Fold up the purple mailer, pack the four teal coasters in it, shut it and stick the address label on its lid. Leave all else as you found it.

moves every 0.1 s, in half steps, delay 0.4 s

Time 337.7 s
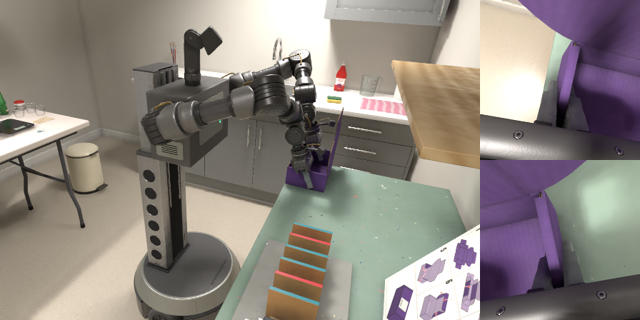C527 R575654508537592484463499407009e524559474 L597649559540590485464500407009e572559624

L500546500501498503504
L501538498
hold
hold
hold
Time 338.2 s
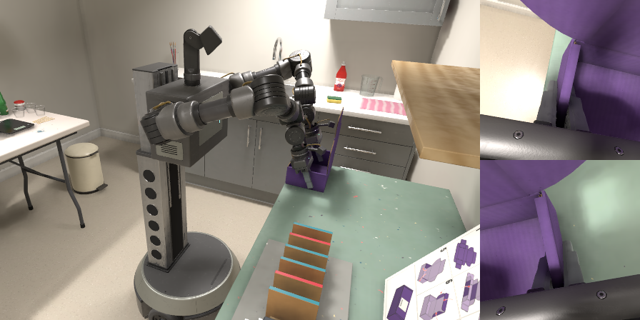C527 R575654508537592484463499407009e524559473 L597651560541590485464501407009e573560624

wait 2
R502504501 L503508499500500500517
R500498500500500500500 L500494500500500500521
L492468503e487470505
R500498496 L487436500499500497500e479450507
R494498479 L497408479497500492500e475442497
R492500458 L513398455492500489500e474444489
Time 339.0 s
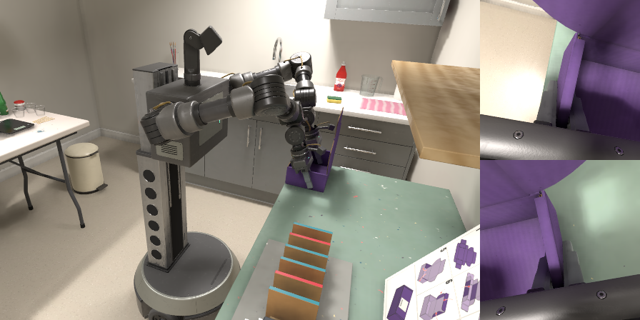C527 R575654508537592484463499407009e523559473 L597654560539591485463501407009e573561623

R491502433 L511410454484498505500e480462514
R487500413500502500500 L497430470476498526500e487488549
R486500406 L490442488468496538500e493508572
R487500409 L486452497467494544503
R485500408e460496431 L492462480470488548500
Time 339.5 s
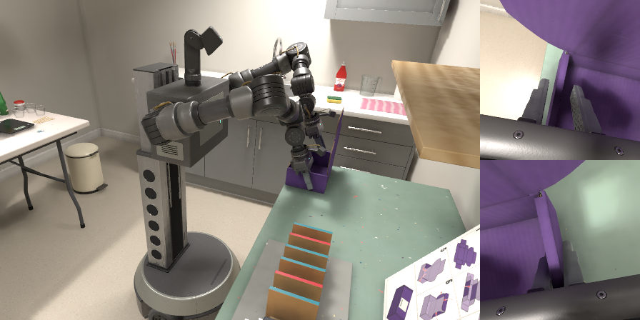C527 R574654503537592484463499407009e522558469 L597635555543588482464499407030e568550623

R484502405500502500500 L498474454477478547500
R486502402 L503484430486470547500
R488500407 L506492416490464547500
R488500425e462522441 L511498423493460546500
R492500449500502500515e474520458 L517500444494458544500
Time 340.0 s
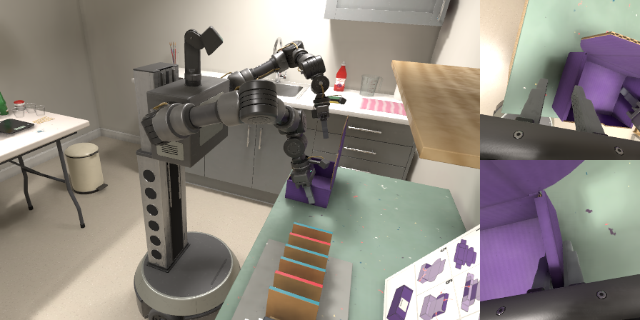C527 R571654479537592484462499407009e513557449 L595620550515590460476464410033e566551637

R497500474e487510480 L521500466496456545500
R498490495498500499520e494498495 L525502481498456546500
R491452505496500494500 L527502486498454546500
R485410504495500488508 L528502485498454546500
R480392499494500486500 L526500484499456544500
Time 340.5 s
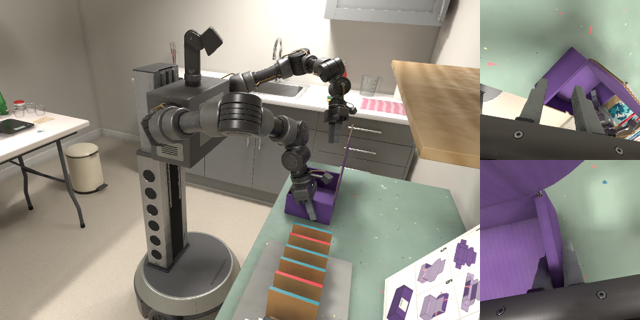C527 R568654456537592484461500408009e502561432 L598618530489587451531456416033e573559619

R478392494495498487500 L526500484499456544500
R477406469497498492500e434450481 L526502484498454546500
R476418444e426462473 L528502485498458541500
R474426427498500499500e421476466 L519502489500474527500
R470438421e423490462 L504500495500492509500
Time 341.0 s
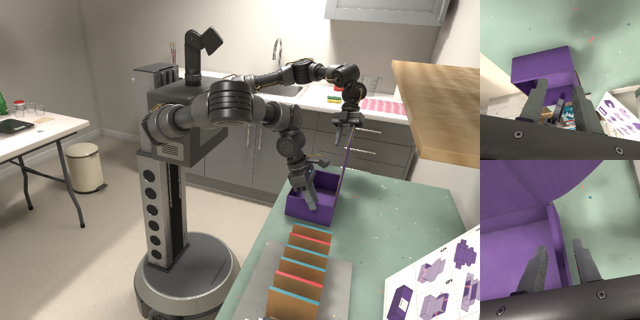C527 R565638457544588481461500408034e495552431 L604618526477579443574476437033e575566613

R467452413500498500500e424502460
R466470410e429514458
R468496406500498500500e436528458 L500500500
R473520404e444538459
R490546421e471542468
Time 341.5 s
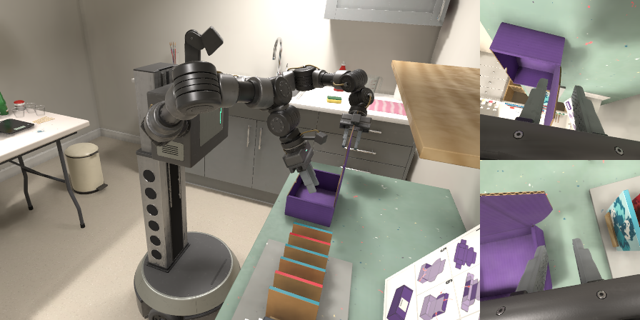C527 R558616442548586480462500407034e475543423 L610618523472571435592500461033e577572608

R505560445e495548473
R510542471e506534483 L502500501
hold
hold
hold
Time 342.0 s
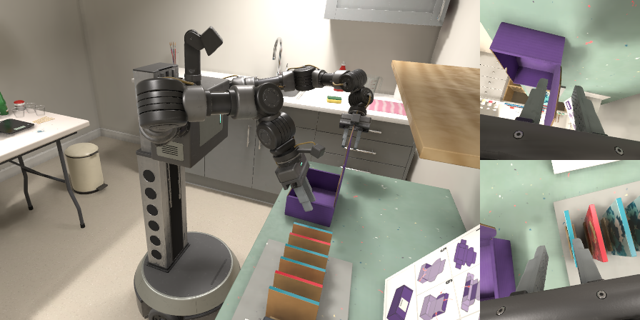C527 R551617417548586482464500407034e460551412 L609618523473571435592500461033e577572609

hold
hold
R500502500500498500500
hold
Re501496498 Le499496506
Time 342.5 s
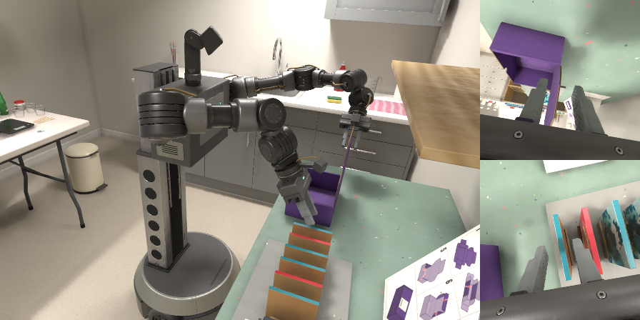C527 R552622414548586481464500407034e461555410 L609618523473571435592500461033e577572609

Re503492499 L500500500e503496508
Re504492497 Le504496506
Re504492495 Le503496504
Re504488495 Le503494504
Re504486495 Le505492504
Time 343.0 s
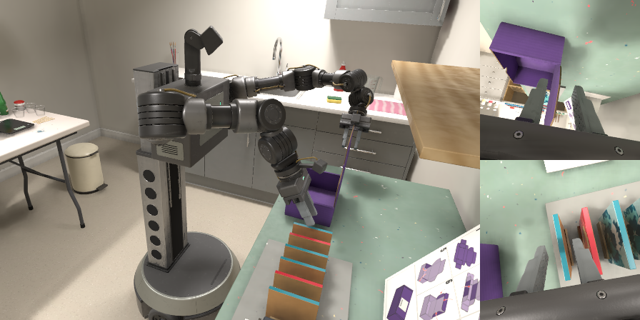C527 R552622414548586482464500407034e461555410 L610618523473571435592500461033e577572609

Re504486495 Le506490505
Re505484494 L499502502e505490507
Re505482494 Le504490506
Re507482495 L500502500e505488504
R500502500e507482495 Le505486504
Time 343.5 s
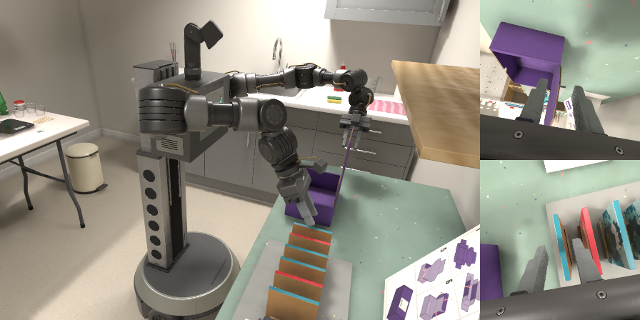C527 R552622414548586482464500407034e461552409 L610618523473571435592500461033e578570610

Re507478495 Le503486504
Re507480495 Le503486504
Re507482495 Le502486501
Re507482495 Le502484501
Re507480495 Le502484501
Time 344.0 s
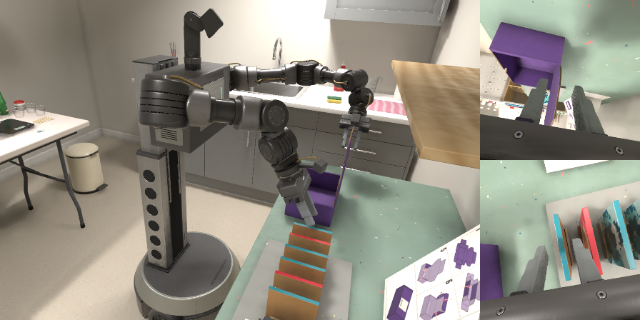C527 R552622414548586481464500407034e463547408 L609619523473571435592500461033e579566611

Re508478497 Le502484501
Re506482496 Le500486500
Re506484496 Le500486500
Re506484496 Le501486498
Re508484497 Le501488498
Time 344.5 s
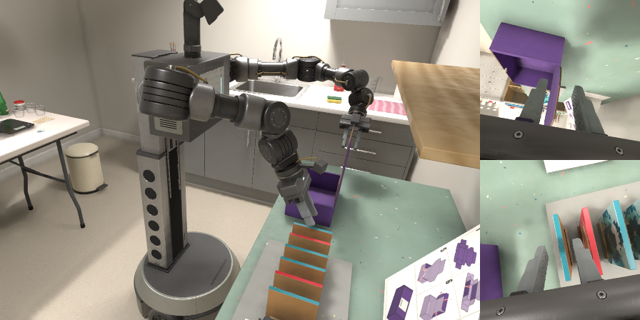C527 R552622414548586482464500407034e465542406 L609619523473571435592500461033e579562611

R499500502e508484497 L500498500e499486497
Re508484497 Le499486497
Re508484497 Le499486497
Re505486498 Le498486495
Re507484499 Le498486495
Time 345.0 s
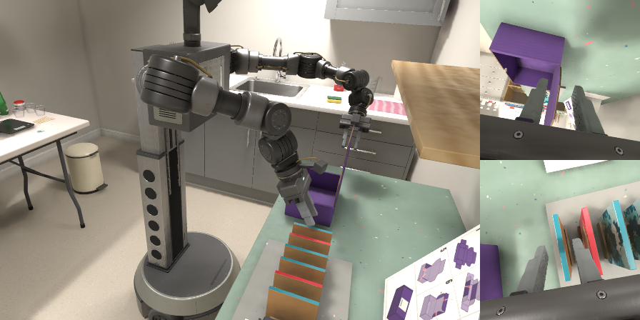C527 R552622414548586482464500407034e467536406 L610619523473571435592500461033e579557610

R500498500e507484499 Le497486496
Re505486498 Le497486496
Re507486499 L500498500e496486494
Re507484499 Le496486494
Re507488499 Le496486494
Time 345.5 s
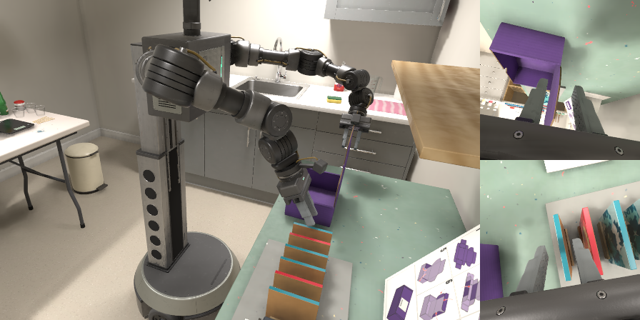C527 R552623414548586482464500407034e469532405 L610619523473571435592500461033e579553609

Re504492500 Le497490496
R500498500e503494499 Le498494499
Re500496500 L500498500e498496499
Le498496499
hold
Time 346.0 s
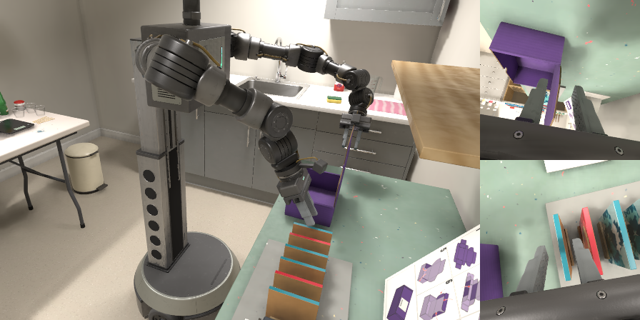C527 R552622414548586482464500407034e471528405 L610618523473571435592500461033e579550607

hold
R508524497e503526499 L491496473
R518546495500500500492e512554499 L484494447499502502500
R517552493 L479496438
R512544493500500500466 L477498442502500501497
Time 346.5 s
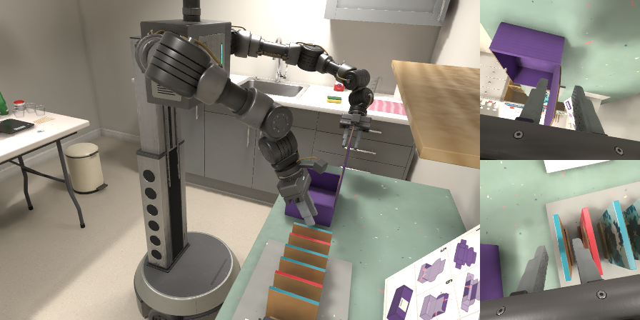C527 R552622414548586482464500407034e471528405 L610618523473571435592500461033e579549607

R508524497 L475496446
L476494450
L476496450
R496494503 L477498451500500500470
R480476508 L487498467
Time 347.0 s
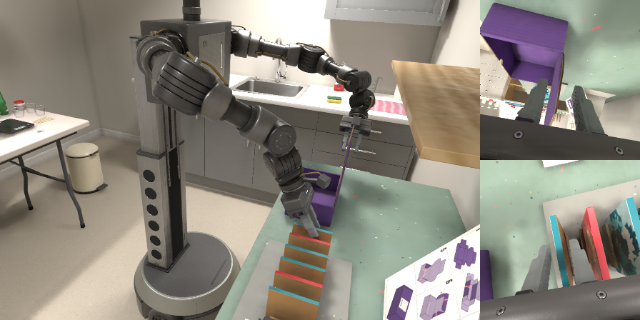C527 R556633412548586482464500407018e474537406 L605618511471571435592501460033e577549597

R463456515
R455444520 L499496502498500499500
R454438522
R461426525503500499500 L498498504
R471414532505502498500
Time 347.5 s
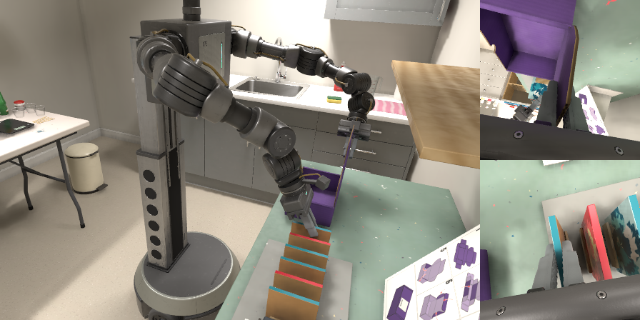C527 R553630413548586481465500407009e470535405 L600617498471571436592501460003e575550587

R492404539510502498500e483444503
R512402544511502496500
R521416548513504495500
R522442551513504495500
R522486551513502495500
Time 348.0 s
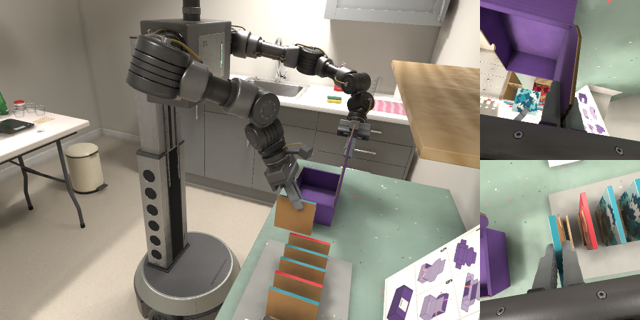C527 R544613420549585483464502407009e461528402 L600617499472571435592500460002e575550588

R524526552514502494500
R527558558518502491500
R533570565523502489500e534548503
R542562578529502487500
R552548590537502485500
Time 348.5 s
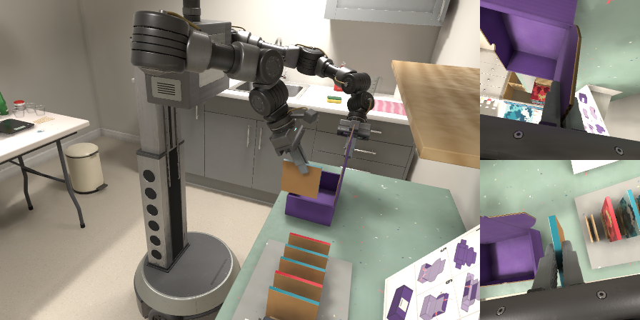C527 R548596432552585492462514409009e464519404 L600617499472571435592500460002e575550588

R557532597543500481500
R557522593544500479500
R538510559528500485500
R513502520510500494500
hold
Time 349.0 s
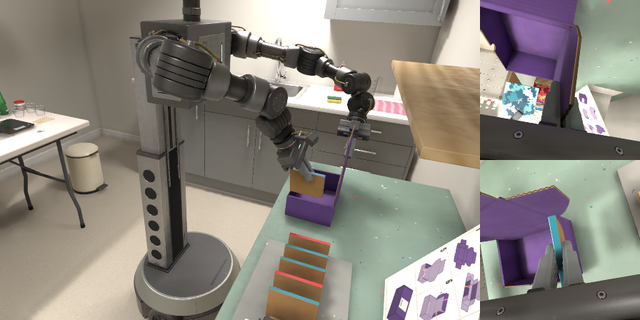C527 R560613454561578513463543418009e475536406 L600617499472571435592500460002e575550588

hold
hold
hold
hold
R497500501 L499498502
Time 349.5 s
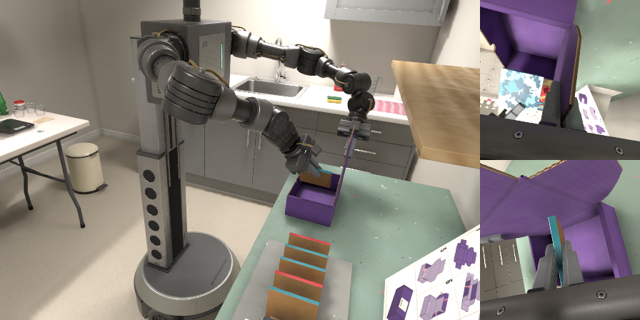C527 R567615465567569525467559426009e477542407 L600617499472571435592500460002e575550588

hold
hold
hold
R517522524503500499500e525516512
R533546547505498498500e548534526
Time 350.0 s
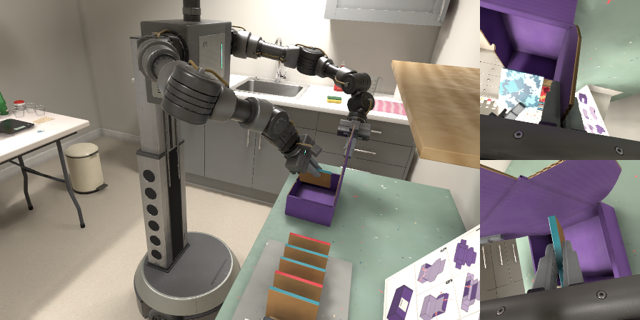C527 R566615465567569525467559426009e477542407 L600617499472571435592500460002e575550588

R540558560506498496500e557546534
R539556557506500496500
R536556553506500496500
R529552545
R519550534504500497500
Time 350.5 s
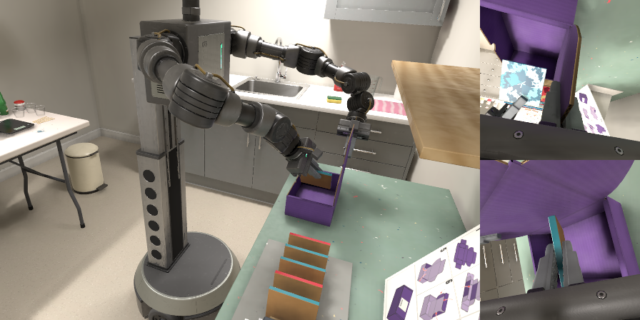C527 R569620470568569527468560427009e482546410 L600616499472571435592500460002e575550589

R513544520503500499510
R506526510
hold
hold
R498498499498500499525
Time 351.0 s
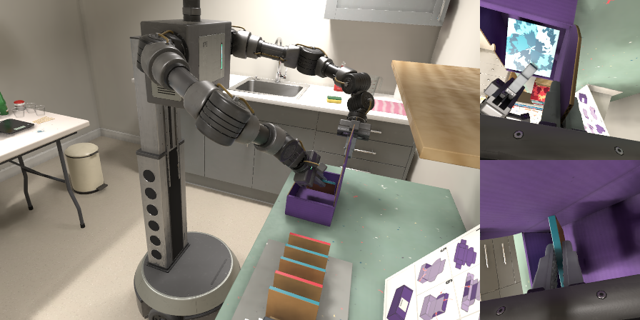C527 R578637483569566530470564430009e493561420 L600617499472571435592500460002e575550589

R501498503
R505498504500500500533
R507504504
R504514500500500500512
R502524496495500502500
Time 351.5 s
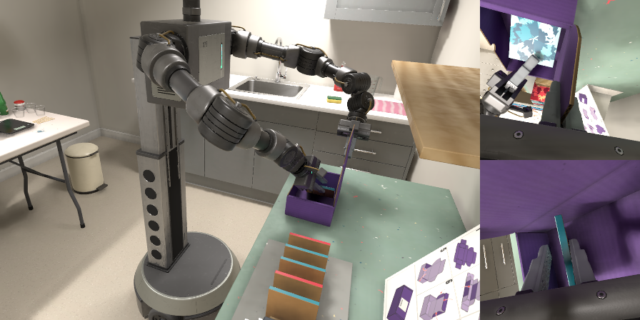C527 R579639483569566530470564429040e494562421 L600617499472571435592500460002e575550589

R499532493488500505500
R498536495480500508500
R500536496474500512500e539490530
R499526493471500513500e542480532
R495516488469500514500
